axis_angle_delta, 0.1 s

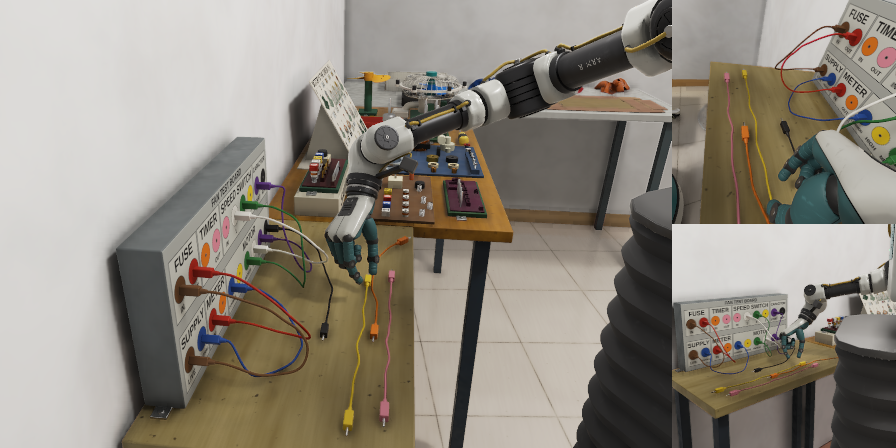R 359 -452 46, -16 28 -95, 92 39 -4, 12, tips 15 28 124, 15 66 125, 7 43 74, -10 40 66, -21 40 59. Base. Camera 752 303 532, -37 -83 -42, -91 41 0

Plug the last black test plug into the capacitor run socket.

position: 1.2 2.0 -0.2; rotation: 0.42 -0.08 -0.91 11.0; thumb: 0.0 0.0 0.0; index: 0.0 0.0 0.0; middle: 0.0 0.0 0.0; ring: 0.0 0.0 0.0; little: 0.0 0.0 -0.1
base: 0.0 0.0 0.0
